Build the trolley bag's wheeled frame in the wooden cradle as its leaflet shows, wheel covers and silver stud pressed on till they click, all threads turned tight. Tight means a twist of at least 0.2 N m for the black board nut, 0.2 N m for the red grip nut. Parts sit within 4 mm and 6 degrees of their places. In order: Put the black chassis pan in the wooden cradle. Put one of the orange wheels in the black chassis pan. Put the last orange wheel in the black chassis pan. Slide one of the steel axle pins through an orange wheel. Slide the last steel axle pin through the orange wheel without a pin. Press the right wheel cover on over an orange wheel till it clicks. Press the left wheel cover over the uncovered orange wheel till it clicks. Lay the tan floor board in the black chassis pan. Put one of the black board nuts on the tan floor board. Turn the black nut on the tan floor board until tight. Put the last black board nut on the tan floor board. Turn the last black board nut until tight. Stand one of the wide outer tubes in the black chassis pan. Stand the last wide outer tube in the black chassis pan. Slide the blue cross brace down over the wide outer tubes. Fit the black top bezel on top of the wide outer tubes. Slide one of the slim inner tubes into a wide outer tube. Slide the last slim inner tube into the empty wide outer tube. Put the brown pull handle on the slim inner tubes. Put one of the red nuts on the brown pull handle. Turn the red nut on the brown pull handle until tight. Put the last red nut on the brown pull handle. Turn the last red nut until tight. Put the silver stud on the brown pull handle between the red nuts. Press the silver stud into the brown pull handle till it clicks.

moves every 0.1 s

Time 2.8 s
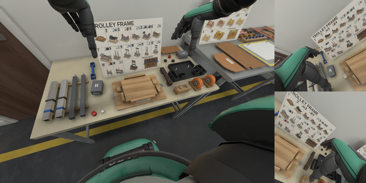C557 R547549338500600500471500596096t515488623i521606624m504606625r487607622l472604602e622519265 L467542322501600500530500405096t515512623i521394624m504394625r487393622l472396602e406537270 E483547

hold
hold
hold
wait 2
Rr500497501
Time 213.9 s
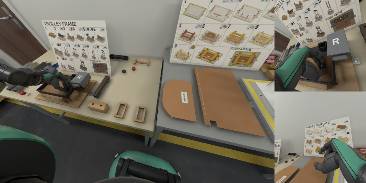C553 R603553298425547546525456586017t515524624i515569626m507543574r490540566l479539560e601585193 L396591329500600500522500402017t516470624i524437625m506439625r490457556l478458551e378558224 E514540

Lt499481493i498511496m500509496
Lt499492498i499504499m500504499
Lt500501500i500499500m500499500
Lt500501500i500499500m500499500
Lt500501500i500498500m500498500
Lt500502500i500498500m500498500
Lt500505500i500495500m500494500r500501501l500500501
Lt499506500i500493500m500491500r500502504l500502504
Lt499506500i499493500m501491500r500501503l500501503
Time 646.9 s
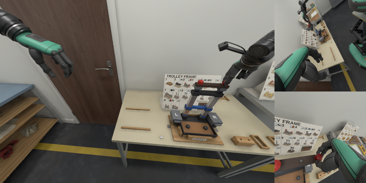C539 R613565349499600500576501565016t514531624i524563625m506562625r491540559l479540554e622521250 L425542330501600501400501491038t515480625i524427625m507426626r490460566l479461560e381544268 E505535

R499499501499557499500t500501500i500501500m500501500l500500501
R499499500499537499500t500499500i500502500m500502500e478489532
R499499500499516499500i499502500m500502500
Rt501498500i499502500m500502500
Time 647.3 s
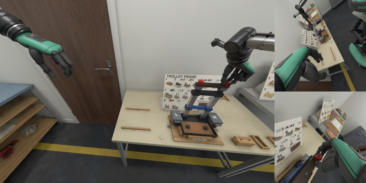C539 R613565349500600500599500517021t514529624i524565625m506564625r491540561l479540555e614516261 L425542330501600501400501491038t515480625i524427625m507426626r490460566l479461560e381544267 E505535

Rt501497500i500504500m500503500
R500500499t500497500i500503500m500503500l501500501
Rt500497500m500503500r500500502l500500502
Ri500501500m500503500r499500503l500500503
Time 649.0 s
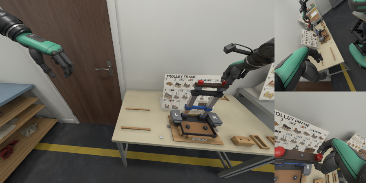C539 R613565349500600499538501592030t515524624i524570625m506570625r490540566l478539559e625525243 L424542330501600501400501491038t515480625i524427625m507426626r490460566l479461560e381544268 E505535

R501500501501446500500
R502500501501447501500
R502500500501447501500e496500514
R501499500501446501500i500499500m500499500
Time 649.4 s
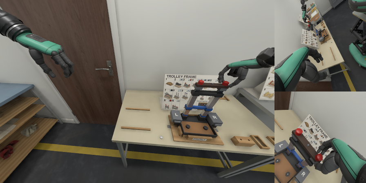C539 R614566348500600499466501594030t515524624i524570625m506570625r490540566l478539559e625527244 L424542330501600501400501491038t515480625i524427625m507426626r490460566l479461560e381544268 E505535

R500499501500444500500t500503500i500496500m500496500
R499499501500446500500
R499500501500481501500i500496500m500496500e492498518
R499500500500525501500t500502500i500497500m500496500
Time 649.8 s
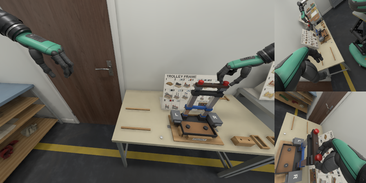C539 R614566349500600500418500557024t515527624i524565625m506566625r490540566l478539559e620527256 L425542330501600501400501491038t515480625i524427625m507426626r490460566l479461560e381544267 E505535

R500499498500551500500t500502500
R499499496501556501500t500503500
R499499499501555501500t500499500e508499472
R499500501500553500500t501510498i499494499m500495498r500500499l501501499
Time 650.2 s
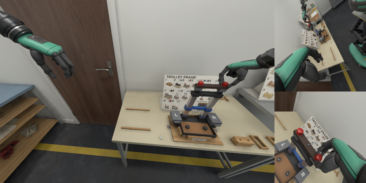C538 R614566349499600500477500597020t515528624i524564625m506563625r490540566l478539559e625528243 L424542330501600501400501491038t515480625i524427625m507426626r490460566l479461560e381544268 E505535

R498500502500553500500t502520494i498490497m500490496r500500497l501501497
R498500501500555500500t502521493i498490497
R499500500500557500500t503517495i499490497m500491497r500500497l501500497e491483519
R500499500499558499500t503514496i499491497m500492497r500500497
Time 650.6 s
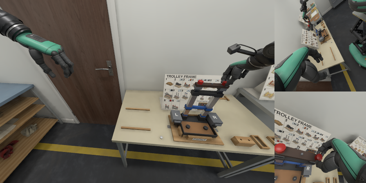C539 R613566349499600500550501587016t514531624i524562625m506562624r490540563l479540556e624524244 L424542330501600501400501491038t515480625i524427625m507426626r490460566l479461560e381544268 E505535

R500499501499559499500t502509498i499495499m500495499r500500499l500500499
R499500501499560499500t500502500i499499500m500499500r500500501l500500501e472478546
R499500501499544499500t499500500i499501500m500501500r500500502
R499500500499501499500t500499499i500502499m500502499
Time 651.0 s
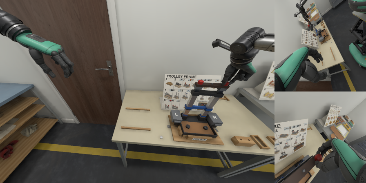C539 R613565349500600501595500530019t514529624i523563626m506563625r490540563l479540556e616515258 L425542330501600501400501491038t515480625i524427625m507426626r490460566l479461560e381544268 E505535

R500500499499462500500t501499499i500502499m500502499
R501500497500443500500t501498500i500503500m500502500
R502499497500440500500t500497500i500504500m500503500e521520460
R501499499500441500500t500498500i500503500
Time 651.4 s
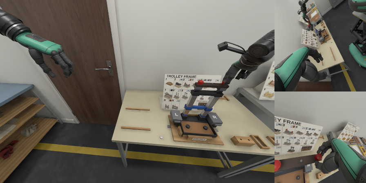C539 R613565349499600499560501580024t514527624i523567625m506565625r490540563l479540557e623522246 L424542330501600501400501491038t515480625i524427625m507426626r490460566l479461560e381544268 E505535

R500499501501442500500i500501500
R500500501501444500500i500501500m500502500l500500501
R501500500501446500500t500499500r500500501
R501500500501447500500l500500501
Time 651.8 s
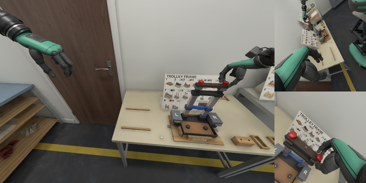C539 R614566348500600499487501599028t514526623i523569625m506568624r490540563l479540557e626527241 L425542330501600501400501491038t515480625i524427625m507426626r490460566l479461560e381544268 E505535

R501499500501446501500t501498501m500500501r500500503l500500502e492497524
R501499501501443501500t501503501i500497501m500497501
R500498502501443500500m500496501
R498500501500473500500t500504500i500496500m500495500
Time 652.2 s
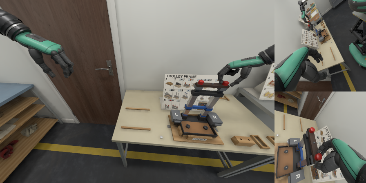C539 R614565349500600500422500563024t515527624i523567626m506566626r490540566l478539559e621526254 L424542330501600501400501491038t515480625i524427625m507426626r490460566l479461560e381544268 E505535

R498500500500517501500t500505499i500497499m500497499
R501499498500547501500t501514496i499493498m499493497r500500497l501500498e517500460
R500499497501555501500t502520494i499490497m499491496
R499499498501554500500i499490497m500491496r500500497l501500497
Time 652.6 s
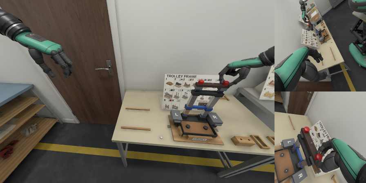C539 R614565349500600499455501589017t514532623i524564625m506562625r490540564l479540558e624526245 L424542330501600501400501491038t515480625i524427625m507426626r490460566l479461560e381544268 E505535

R498499501500553500500m500492497r500500497
R498499502500553500500t503514496r500500497l500500498
R498499502500555500500t503513496i498492498m500494498r500500497l500500498
R499499500500557500500t504511497i499493498m500495498r500500497l500500498
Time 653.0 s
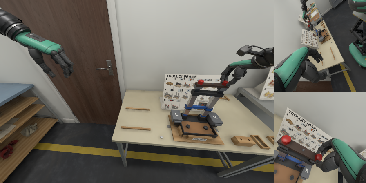C539 R614565348499600499527501596016t514532624i524563625m506562624r490540561l479540555e625525241 L424542330501600501400501491038t515480625i524427625m507426626r490460566l479461560e381544268 E505535

R499499500500558499500t504510498i499495499m500496499l500501498
R499499501499560499500t502506498i499496499m500497499l500500499
R499499502499560499500t500502500i499499500m500499500r500500501l500500501e474478545
R499499501499555499500t499500500i499500500m500501500
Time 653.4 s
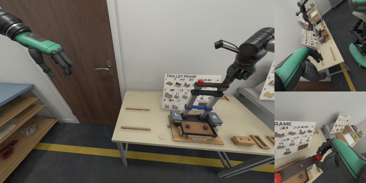C539 R613565349499600500589501546018t514531624i524564625m506562625r490540559l479540553e619519255 L425542330501600501400501491038t515480625i524427625m507426626r490460566l479461560e381544268 E505535

R499499500499535499500t500499500i500501500
R499500499499515499500t500499500i500502500m500502500
Rt500498500i500503500m500503500
Rt500496500i500504500m500504500
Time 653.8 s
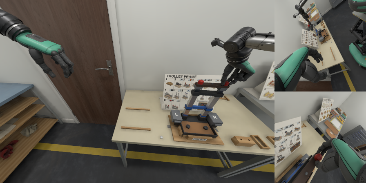C539 R613565349500600501599500516022t513529624i524566625m506565625r490540560l478540554e614517262 L424542330501600501400501491038t515480625i524427625m507426626r490460566l479461560e381544268 E505535

Rt501496500i500502500m500504500r500500501l500500501
Rt501497500i500501500m500503500r500500503l501499502
R500500500500499500500t501498500i500501500r500501503l501499504
R500500500500483501500m500501500r500501503
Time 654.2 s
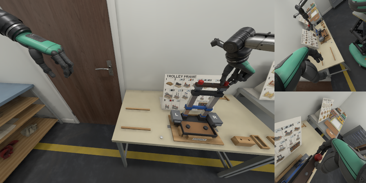C539 R613565349500600500599500517029t514525624i524569625m506569625r491540563l479539557e614517262 L425542330501600501400501491038t515480625i524427625m507426626r490460566l479461560e381544268 E505535

R501499499499461501500t501499500r500500502l500500502e520507469
R501499499500445500500r500500502l500500501
R501499498501440500500l500500501
R501500499501441500500
